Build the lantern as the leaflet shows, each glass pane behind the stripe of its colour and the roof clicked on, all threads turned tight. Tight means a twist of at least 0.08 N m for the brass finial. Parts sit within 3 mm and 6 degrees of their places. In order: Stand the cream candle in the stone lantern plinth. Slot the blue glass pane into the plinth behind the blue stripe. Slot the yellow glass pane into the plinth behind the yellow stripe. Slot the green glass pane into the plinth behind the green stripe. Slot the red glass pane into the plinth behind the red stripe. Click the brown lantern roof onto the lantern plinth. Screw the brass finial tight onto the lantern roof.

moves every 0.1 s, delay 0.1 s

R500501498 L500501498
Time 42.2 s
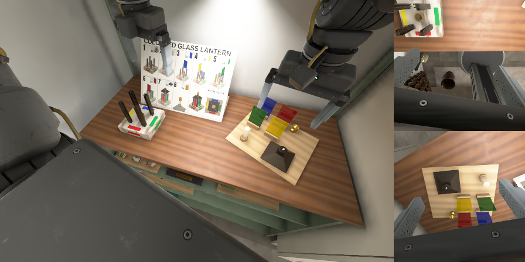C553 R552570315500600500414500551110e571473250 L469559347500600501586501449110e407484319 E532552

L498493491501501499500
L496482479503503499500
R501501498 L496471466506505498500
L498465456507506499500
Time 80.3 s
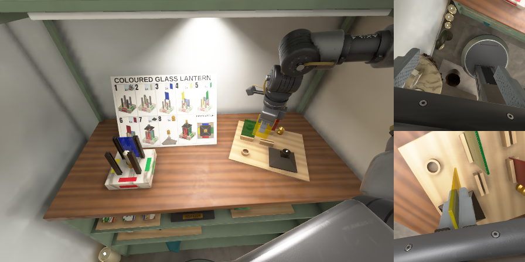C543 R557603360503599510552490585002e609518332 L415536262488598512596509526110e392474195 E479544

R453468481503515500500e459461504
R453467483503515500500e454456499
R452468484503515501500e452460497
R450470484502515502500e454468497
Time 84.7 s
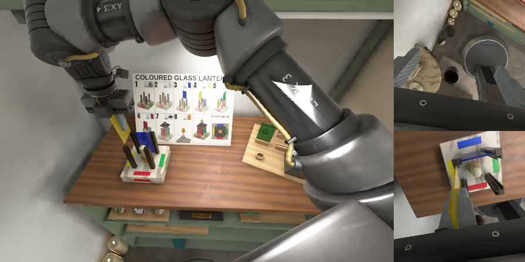C543 R442585340500600508600500497002e503507319 L415536262488598512596509526110e392474195 E479544

R501502500499500500500
R501505500
R502507499
R501506499
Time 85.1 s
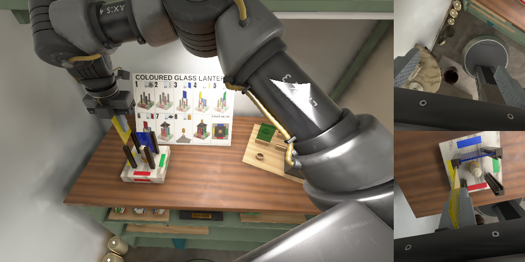C543 R443587340500600507600500497002e503508320 L415536262488598512596509526110e392474195 E479544

R501506500498500501500
R500506501497500500500
R501504501497500500500
hold
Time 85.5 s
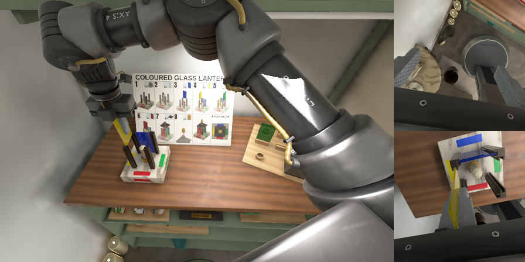C543 R443589340500600504600500497002e504510321 L415536262488598512596509526110e392474195 E479544

hold
hold
hold
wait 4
R501511500498500500500
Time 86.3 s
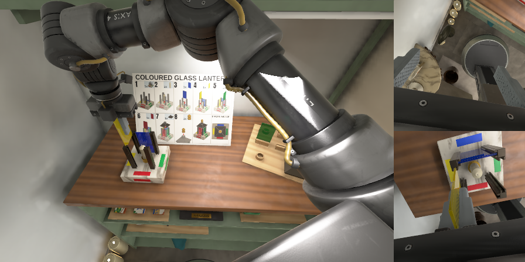C543 R443589340499600504600501497002e504510322 L415536262488598512596509526110e392474195 E479544

R501524501495500500500
R501538501
R501545501
R501546500
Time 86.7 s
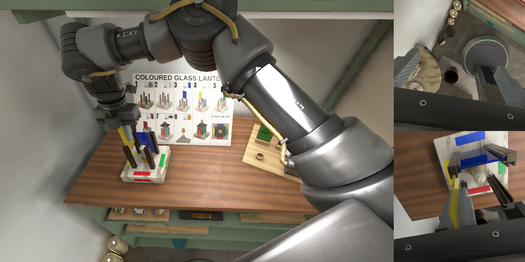C543 R443604341499600499600501497002e503518327 L415536262488598512596509526110e392474195 E479544

R502540500
R502529499
R502519500
R501510500
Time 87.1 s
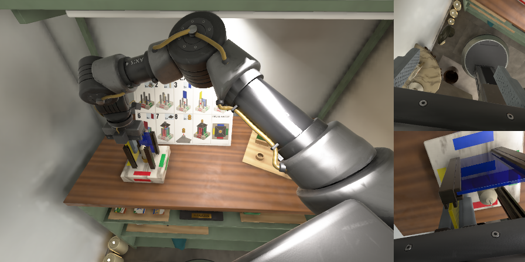C543 R443615341500600499600500497002e502526329 L415536262488598512596509526110e393474195 E479544

hold
hold
hold
R502500500500500500515
hold
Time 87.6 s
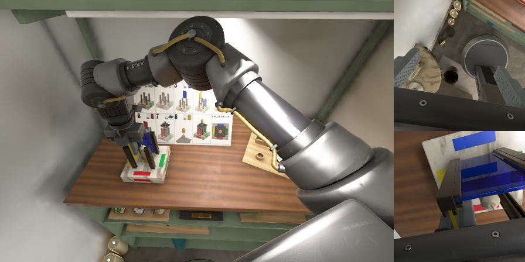C543 R443616341500600499600500497009e502527329 L415536262488598512596509526110e392474195 E479544

hold
R500500500
R499491500
R499475500
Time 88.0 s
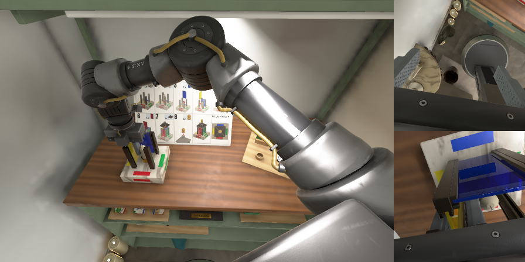C543 R443615340500600499600500497017e502526329 L415536262488598512596509526110e392474195 E479544

R500462500e504473491
R501458500
R501463500
R500473500
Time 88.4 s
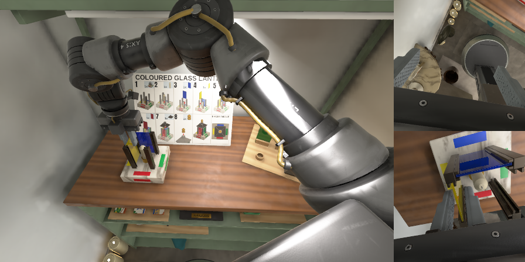C543 R443599341500600500600500497017e503516326 L415536262488598512596509526110e392474196 E479544

R502482500
R506487501501498498500
R511489502502497498500
R514492502503496498500
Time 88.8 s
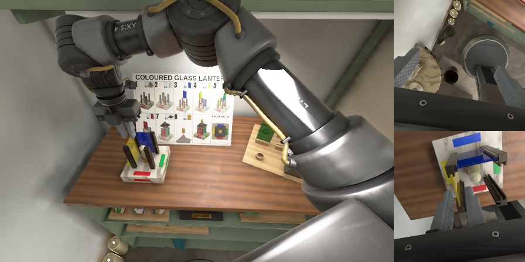C543 R445593341501600501600499500017e505512324 L415536262488598512596509526110e392474195 E479544

R516494503502496498500
R517496504502496498500
R525496505502494498500
R537495507503490497500
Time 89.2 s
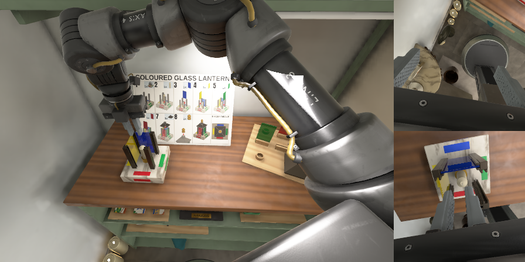C543 R453591343504600504600496506017e511508326 L415536262488598512596509526110e392474195 E479544

R549494508503487496500
R557494510503485496500e544480510
R560494510503484495500
R561494510503484495500
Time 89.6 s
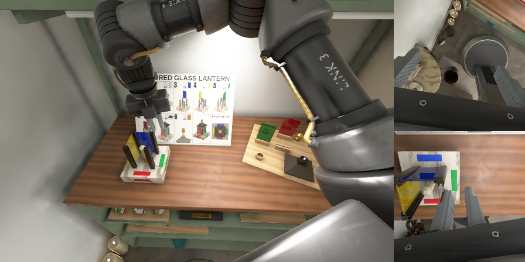C543 R474589347507599510596490526017e528500331 L415536262488598512596509526110e392474195 E479544

R559494509504484495500
R559494510504485495500
R560496510504485494500
R559498510503485495500e547490499
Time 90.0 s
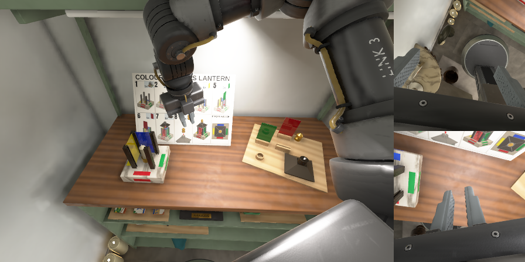C543 R499587351511598518587482545017e548495333 L415536262488598512596509526110e392474195 E479544

R559500510503484496500
R559502510503484496500
R559506511503485496500
R557509512503485497500
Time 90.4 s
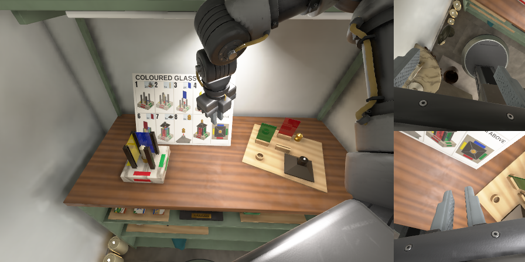C543 R522588356511596525574475563017e570495333 L415537262488598512596509526110e392474196 E479544

R557512512502484497500e556513496
R557515512502484497500e556517494
R556517513502484497500e557522492
R554519514502484497500
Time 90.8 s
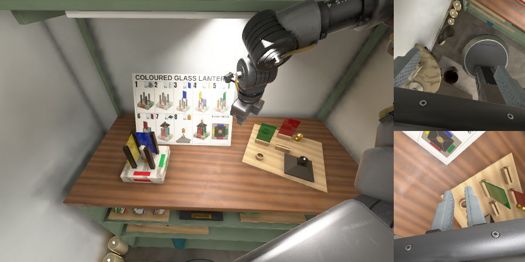C543 R545594362508595530557471577017e593502332 L415537262488598512596509526110e392474195 E479544

R553519516502486497500
R553519517502488498500
R547515517502492499500
R538511514502495500500e540535485
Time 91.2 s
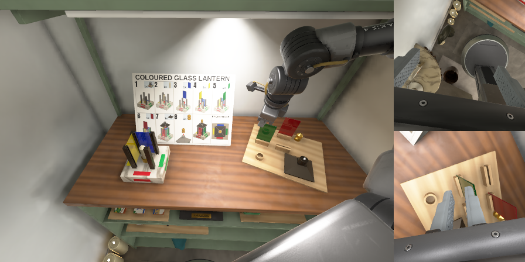C543 R566601369505594534543468584017e616516326 L415536262488598512596509526110e392474195 E479544

R524506509
R510503504
hold
R499499500
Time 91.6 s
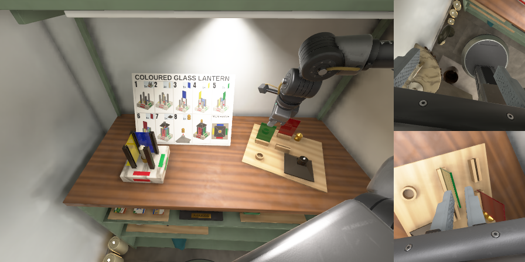C543 R572603371504594535541467585017e622522324 L415536262488598512596509526110e392474195 E479544

hold
R500501500499500500500
R500508500495500501500
R499515499490500502500
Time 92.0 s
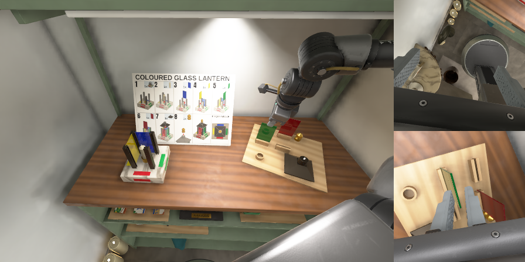C543 R572604371504595532541469586017e622522325 L415536262488598512596509526110e392474196 E479544

R498522499486500502500
R498526500484500502500
R499528500483501503500e488515517
R500527499483501503500e488517517
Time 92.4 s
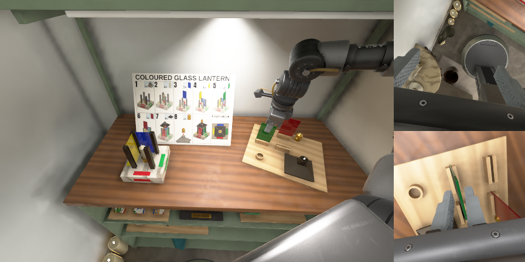C543 R572614371501599511542489590017e618526330 L415536262488598512596509526110e392474195 E479544

R500527499488500502500
R500525500
R500516500
R500505499500500500500
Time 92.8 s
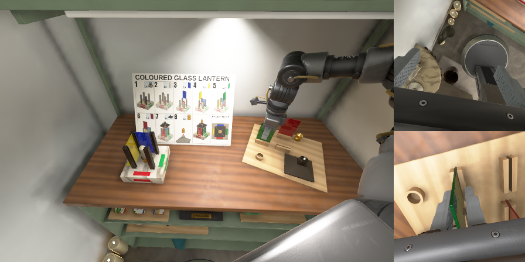C543 R572624371500600500542500591017e615531334 L415536262488598512596509526110e392474195 E479544

hold
R500499500
hold
R500500500500500500483
R500500500
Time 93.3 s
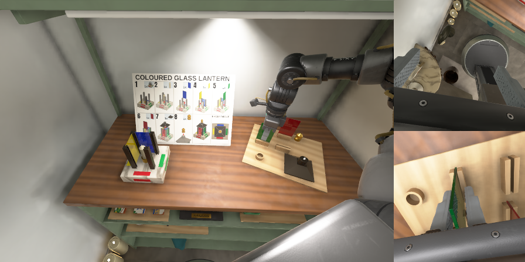C543 R572624371500600500542500591017e615531334 L415536262488598512596509526110e392474195 E479544

hold
hold
hold
hold
R500493500
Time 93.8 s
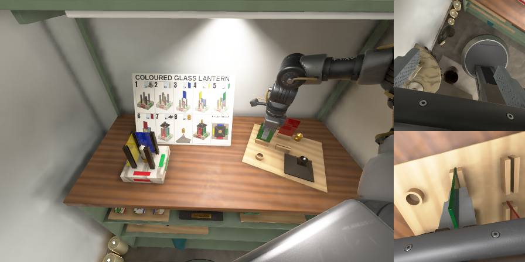C543 R572624371500600500542500591002e615532334 L415536262488598512596509526110e392474195 E479544

R500481500
R497473497502501500500
R492474492504503500500
R485478486506505500500
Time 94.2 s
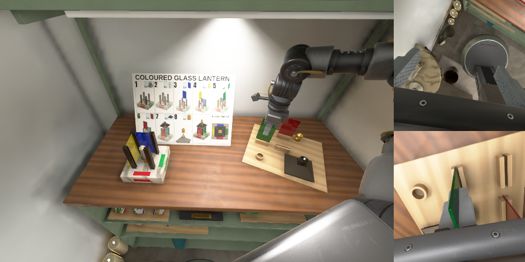C543 R570615369500600503544498590002e616528332 L415536262488598512596509526110e392474195 E479544

R479482482506506500500
R473482477506508500500
R464479473505511501500
R459475472505512502500
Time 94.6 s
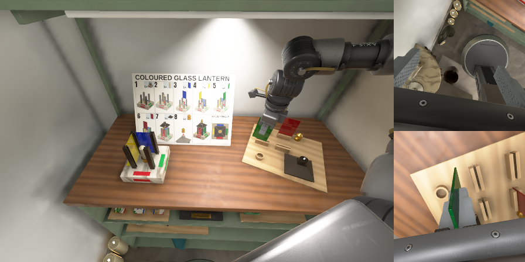C543 R558606359500599513556490582002e614523331 L415536262488598512596509526110e392474195 E479544

R457471473504512502500
R455469476503512502500e465465506
R454469480501512502500e459461504
R451471482501512502500e452456499
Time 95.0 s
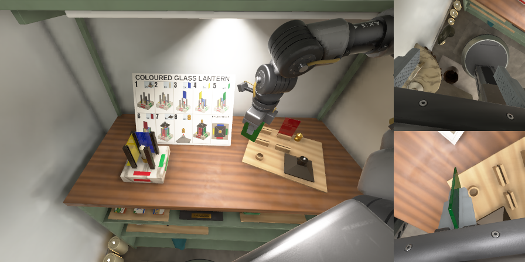C543 R540594350500599517569488571002e600510333 L415537262488598512596509526110e392474195 E479544

R448475483500513502500e448460498
R450481485500512502500e449470499
R453486488499510502500e455481502
R467492493499507502500e468490502
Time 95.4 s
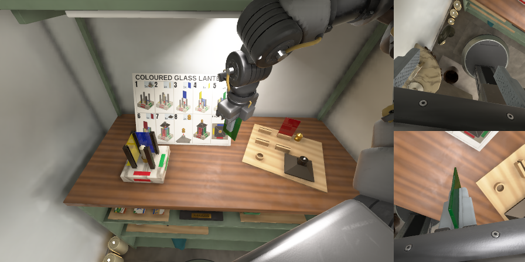C543 R523587344500598517579489560002e581497333 L415536262488598512596509526110e393474196 E479544

R484497497
hold
R501500500
hold
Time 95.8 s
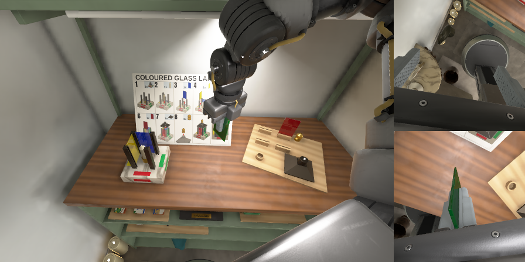C543 R518586343500599517581490558002e576496333 L415537262488598512596509526110e392474195 E479544

hold
hold
R499500500
R499500501
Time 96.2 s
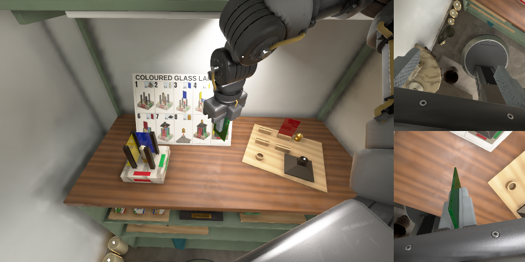C543 R518586343500599517581490558002e576496333 L415537262488598512596509526110e392474195 E479544

hold
hold
hold
B500500495
B500500481
